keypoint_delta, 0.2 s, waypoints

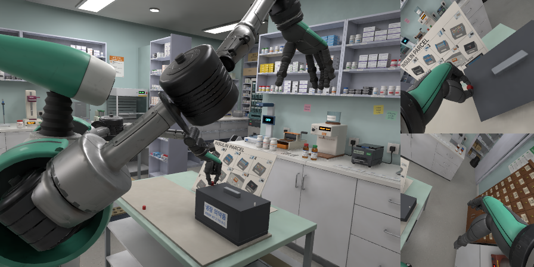R 238 -33 669, 0 100 0, 93 1 38, 96, tips 15 -12 123, 21 106 124, 4 106 125, -13 107 122, -28 104 102. L 66 364 1095, 0 100 0, -79 0 -61, 3, tips 15 -34 125, 16 -59 126, 7 -43 68, -10 -40 60, -21 -40 55. Base. Camera 523, 1 15 99, 100 -4 0

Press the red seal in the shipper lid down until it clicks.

R500500500 L500500500503499503496499497t501494499i501507498m500499499r500499499l500500499 B500500500
